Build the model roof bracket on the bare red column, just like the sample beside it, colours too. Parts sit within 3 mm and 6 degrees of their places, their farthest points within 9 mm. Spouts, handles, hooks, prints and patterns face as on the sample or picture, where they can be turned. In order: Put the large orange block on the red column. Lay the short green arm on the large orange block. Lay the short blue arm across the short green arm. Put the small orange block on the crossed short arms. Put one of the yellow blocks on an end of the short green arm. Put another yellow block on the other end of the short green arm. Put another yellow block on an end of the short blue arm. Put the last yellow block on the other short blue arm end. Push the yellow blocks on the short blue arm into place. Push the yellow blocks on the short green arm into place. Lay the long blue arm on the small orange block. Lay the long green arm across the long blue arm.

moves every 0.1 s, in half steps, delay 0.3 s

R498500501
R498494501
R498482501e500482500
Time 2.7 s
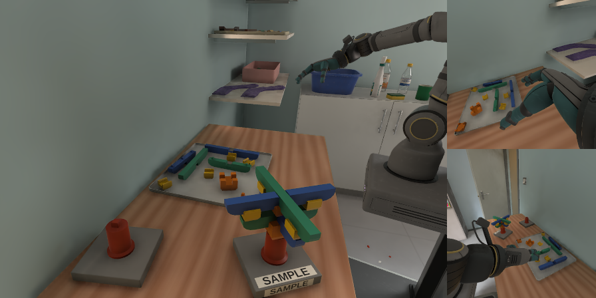C525 R578544492444562445438512577080t513490603i518589604m503590605e660500431

R501464502e500464500
R501448502e500450500
R499438503e502448499
R498440501e500448500
R498442501e500448500
R500448500e500448500
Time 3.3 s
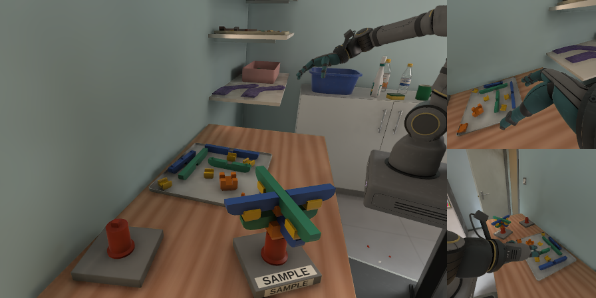C525 R578537492443562445438512577080t513490603i518589604m503590605e660493431

R499450503e500448500
R499454503e498448501
R499464503e499450503
Re498468501
hold
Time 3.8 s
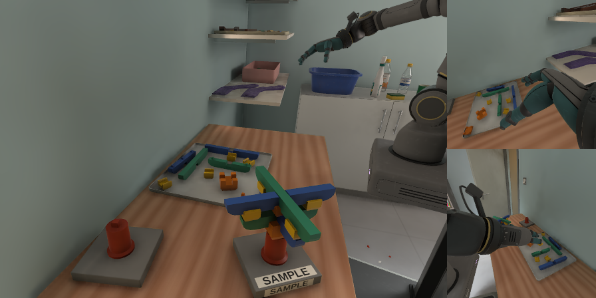C525 R578525492443562445438512577080t513490603i518589604m503590605e660482431

hold
hold
hold
hold
R496500502
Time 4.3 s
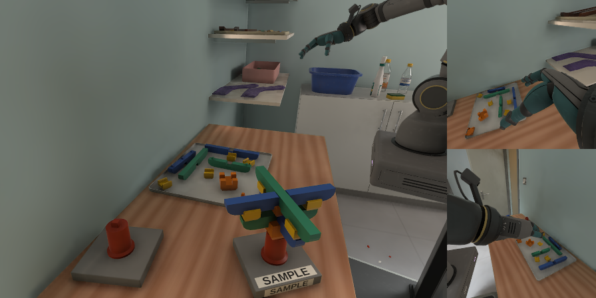C525 R578521492444562445438512577080t513490603i518589604m503590605e660478431

R487504502504496498500
R470512503506492495500
R449524505513486489500
R424536504518478487500
R401548498523470484500
R378564489526464485500
R362580474529458486500
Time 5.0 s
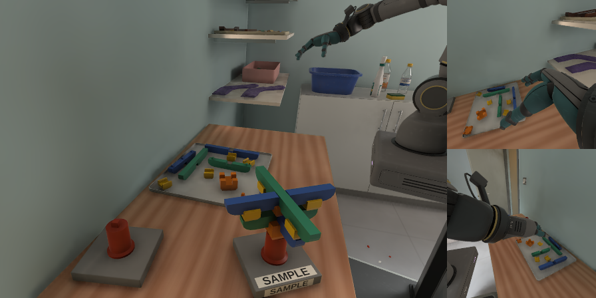C525 R572524492449566445434511574080t513490603i518589604m503590605e655477436

R350596458531452487500
R344608437530448489500
R343622417530446492500
R351630397527446496500e374564524
R365636384524446499500
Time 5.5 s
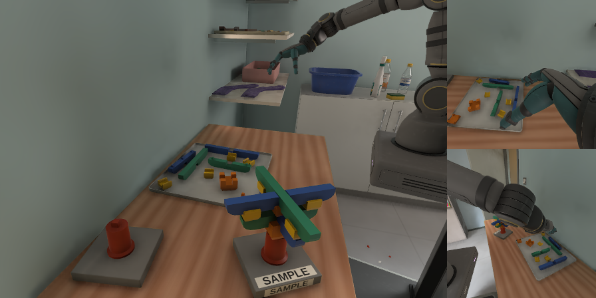C525 R545541487475582449415506552080t513490603i518589604m503590605e633481449

R383634375521450501500
R402628374517454503500
R424616382513460505500
R442600397511468504500
R461580417508476503500
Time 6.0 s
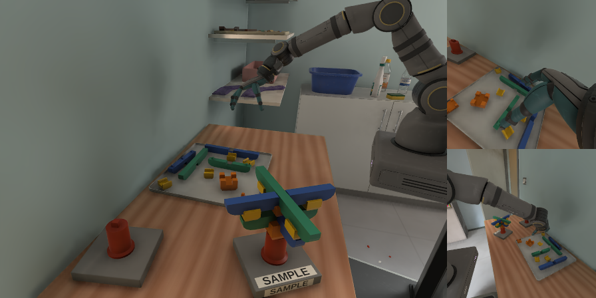C525 R516569465496591459401503515080t513490603i518589604m503590605e607497453

R474556439506482504500
R488532466
R496514487
hold
hold
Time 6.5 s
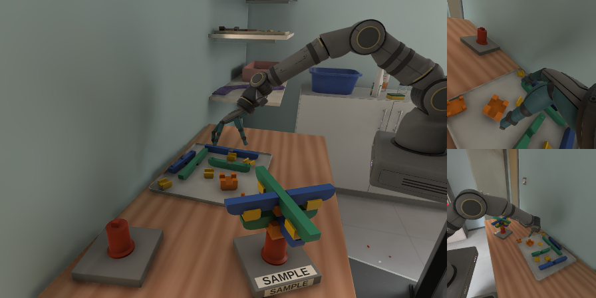C525 R505589445503594466400501494080t513490603i518589604m503590605e597508451

R501498502
hold
R501508502t500504501i500496501m500496500
R501534502i500490501m500490500
R501558502497500499500t500504501i500494501m500495500
R501566502t500506500i500495500m500495500
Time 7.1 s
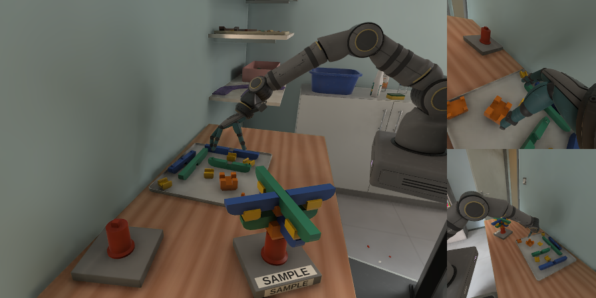C525 R505590444502594466400500493080t513490603i518589604m503590605e597509451

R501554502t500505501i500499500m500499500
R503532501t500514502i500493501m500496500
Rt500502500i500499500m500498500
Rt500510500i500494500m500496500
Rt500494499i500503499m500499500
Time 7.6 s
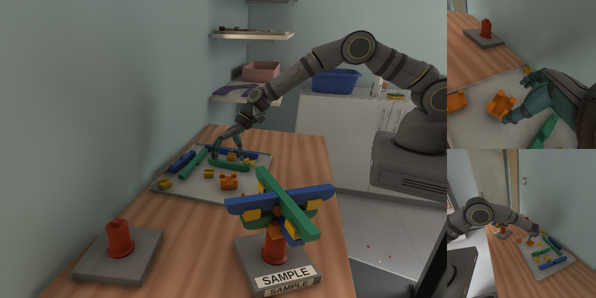C525 R505601444503594465400500493070t513498605i518580606m503582605e594515453

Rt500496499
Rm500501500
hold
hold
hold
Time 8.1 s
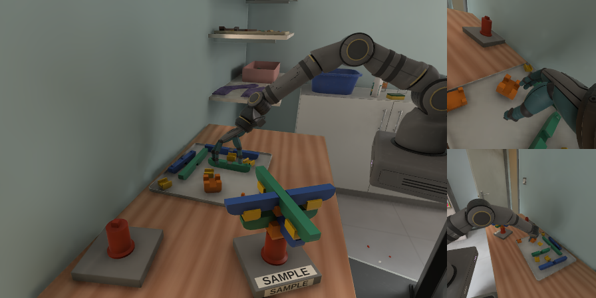C525 R505602444503594465400500493065t513500605i518579605m503578605e594515454

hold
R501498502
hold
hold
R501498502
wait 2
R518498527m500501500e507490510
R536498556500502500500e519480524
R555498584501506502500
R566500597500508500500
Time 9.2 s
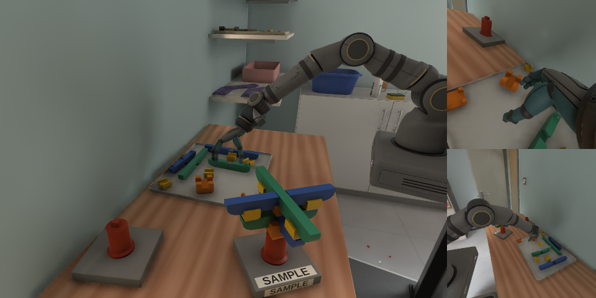C525 R505602445503594465400500493067t513499604i518580605m503579605e594515454

R569498604500508500500
R572500605500506500500
R570500606500506500500
R572498605500508500500
R572498605499508498500
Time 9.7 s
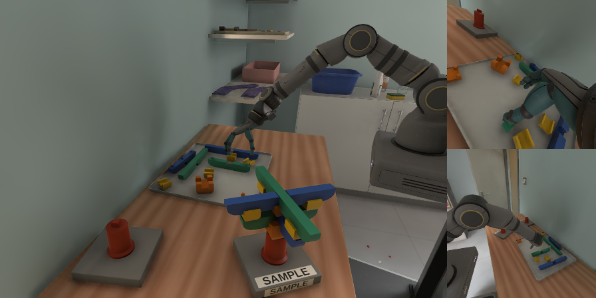C525 R519602465500594465400500498067t513499604i518580605m503580605e602509464

R571500603499508498500
R568500602500506500500
R565500595500506500500e526500530
R556500582
R542500562502504499500
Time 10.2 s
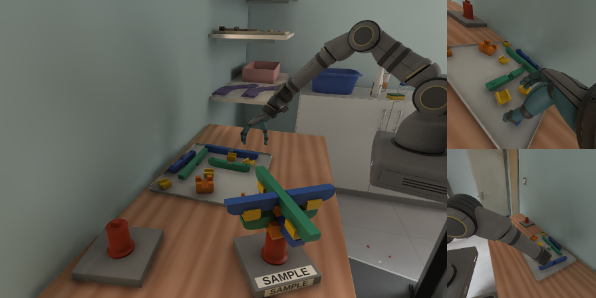C525 R534602488499594465400500504067t513499604i518580605m503580605e611507474

R525500537
hold
hold
hold
hold
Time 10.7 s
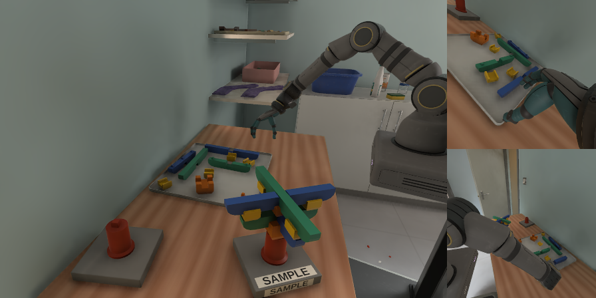C525 R543602500498594466400500506067t513499604i518580605m503580605e614507478

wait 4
B501503501
B505510506
R497500499 B511522512
B517534519
B522544524
B525551528
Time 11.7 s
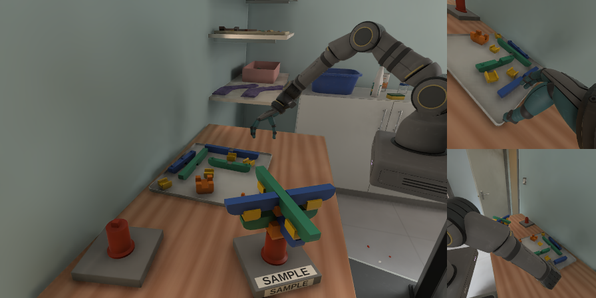C525 R540601497498594466400500505067t513499604i518580605m503580605e609507474

B528556531
B529559533
B529559533
B527557531
B525552528
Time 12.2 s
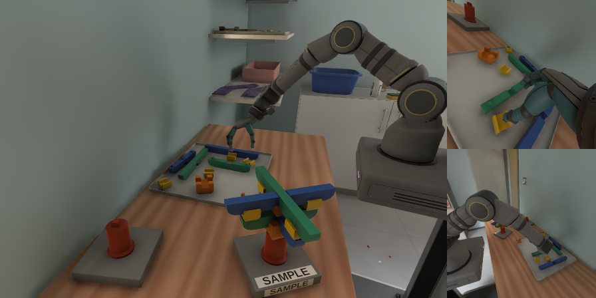C525 R511602468501594466400500496067t513499604i518580605m503580605e581508451

B521544525
B517534520
B512524513
B506512506
hold
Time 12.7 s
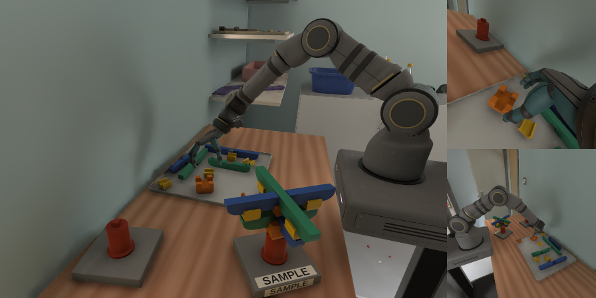C525 R483602434505594467401500485067t513499604i518580605m503580605e557508426

hold
hold
hold
hold
hold
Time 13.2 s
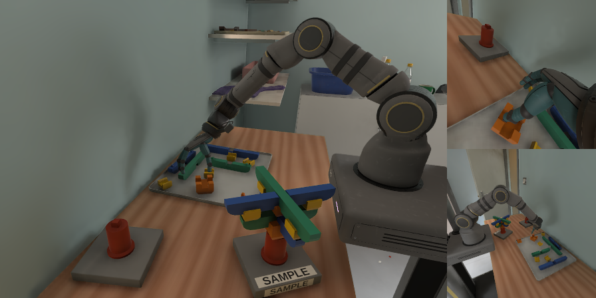C525 R480602429506594466401500484067t513499604i518580605m503580605e554508423

R511500522500502500500
R519502544500504500500
R525502555
R522502549500504500500
R513502531
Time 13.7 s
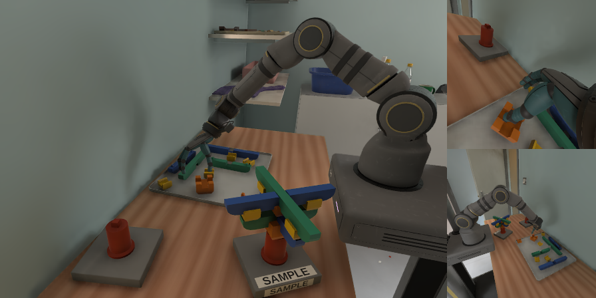C525 R481602431505594467401500485067t513499604i518580605m503580605e555508424

hold
hold
hold
hold
hold
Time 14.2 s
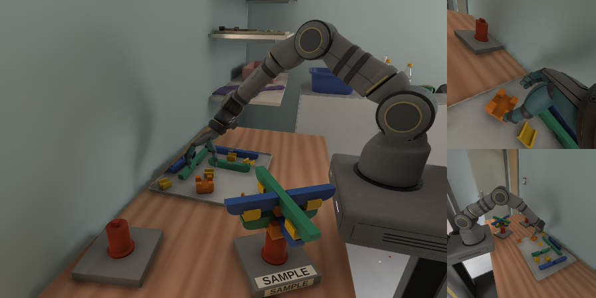C525 R484602438505594466401500486067t513499604i518580605m503580605e556509426

hold
R502526490
R505550482499500498500
R506566477499502498500
R504564480t500503500i500496500m500497500
R502554486t500505500i500494500m500495500
R502544490t500505500i500494500m500495500
R501526497t500505500i500494500m500495500
R502512499t500505500i500494500m500495500
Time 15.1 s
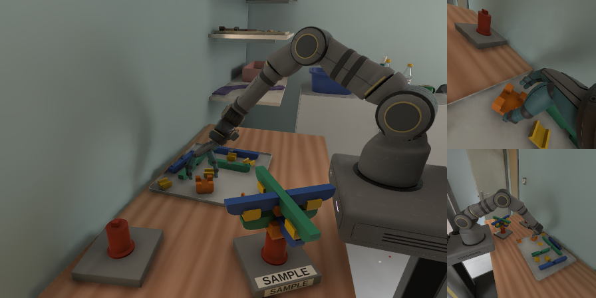C525 R485613434505594466401501487065t513501604i518578605m503579605e554514429

R500502500t500505500i500494500m500495500
Rt499500500i500499500m500495500
Rt500501500i500499500m500499500
Rt500513500i500492500m500497500
Rt501525497i500485499m500494499
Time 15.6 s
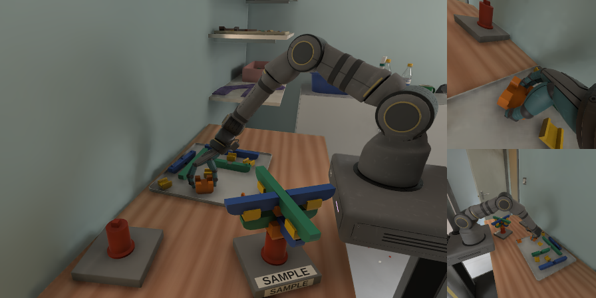C525 R485618433505594466401501487053t513505604i518571605m504571605e554517430

Rt502533494i499480497m500490498
hold
Ri499478496m500488498
hold
R500494500m500489498
R496466497
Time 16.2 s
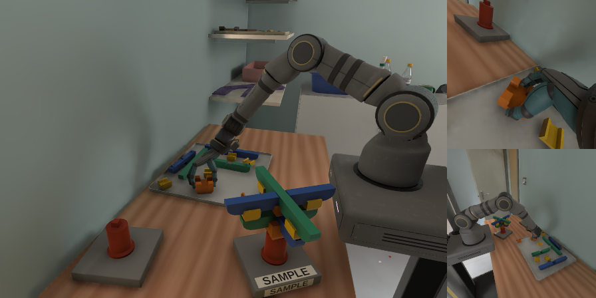C525 R485618433505594466401501487050t513508605i517570605m503571605e554516430

R491436487
R473424460500504500500
R456432428500508500500
R440446405500510500500
R434454394498512501500
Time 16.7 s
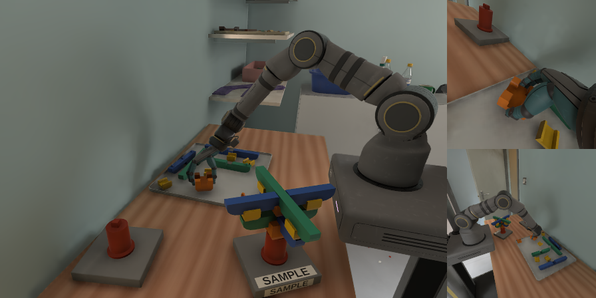C525 R484611432505594466401501487050t513507605i517569605m503570605e555511426

R433460391498512501500
R433460391500512500500
R431460391501512502500
R431460391501512502500
R432460393500512500500
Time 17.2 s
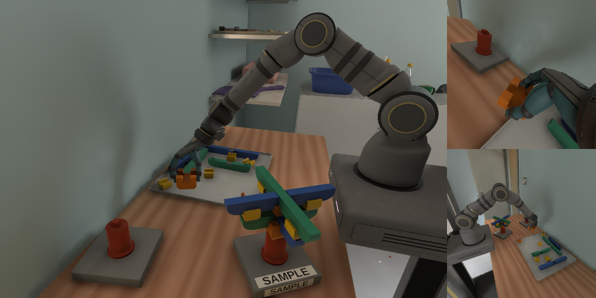C525 R471600411502594465400501495050t513507605i517569605m503570605e551505414

R432460393500512500500
R432460393500512500500
R433462392501512502500
R434462394501512502500
R437464399499512503500
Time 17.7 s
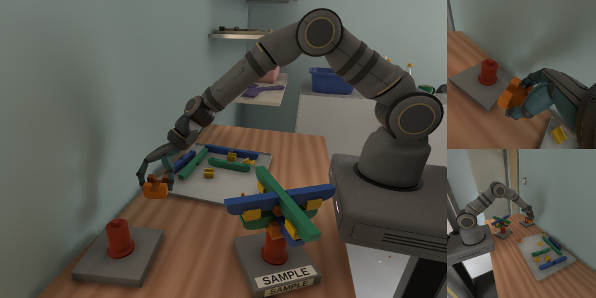C525 R455592387499594466400501504050t513507605i517569605m503570605e546505396

R450486422
R467508447498506501500
R485516474500504500500
hold
hold
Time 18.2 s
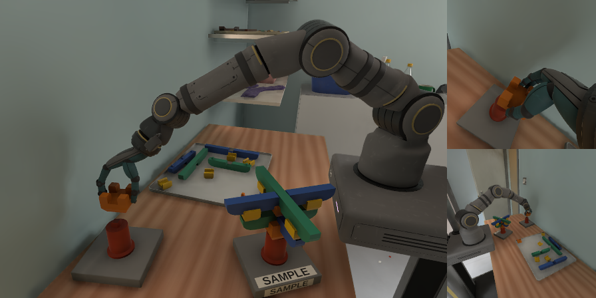C525 R442586366496594466401500512050t513507605i517569605m503570605e542513380

hold
hold
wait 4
R500498504
R501498506
hold
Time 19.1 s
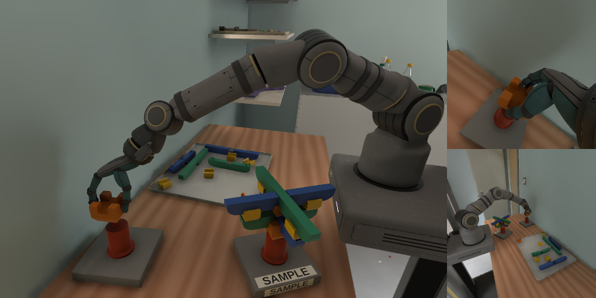C525 R441588364496594466401500513050t513507605i517569605m503570605e542514379

hold
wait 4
R504512503498498501500
R506528504
R507536505498496501500e494512505
R504532504e493514504
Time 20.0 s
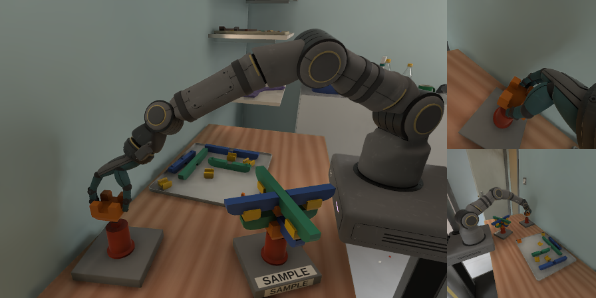C525 R441588364496594466401500513050t513507605i517569605m503570605e542514379

R502528504501498502500
R501524502501498502500
R501518502
hold
hold
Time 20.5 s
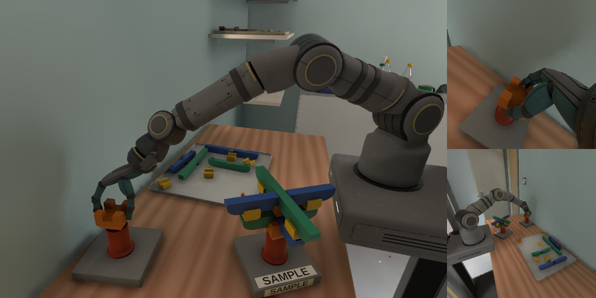C525 R442594365495594466401499511050t513507605i517569605m503570605e540517381

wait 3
Rt500532493m501490498
hold
hold
R501502502t500516498i500489499m500495499
R501498502t500499500i500499500m499500500
Ri500501500m500501500
Rt500499500i500502500m500502500
Rt500499500i500502500m500502500
